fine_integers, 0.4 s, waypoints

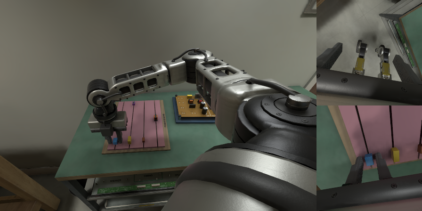R 417 -202 852, 0 0 -100, -72 -70 0, 28. L 388 113 1022, 0 0 -100, 0 -100 0, 110. Base. Head -50 40. Camera 95 -65 1274, 49 -59 -64, -77 -64 0
41666,-20198,85215,28894,-12246,12,2760,38787,11319,102209,31414,31,6,11000,0,0,0,-8745,6914

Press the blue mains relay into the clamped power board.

41670,-20199,85763,28832,-12412,16,0,38786,11317,102209,31414,31,6,11000,-24,2,0,-8738,6914
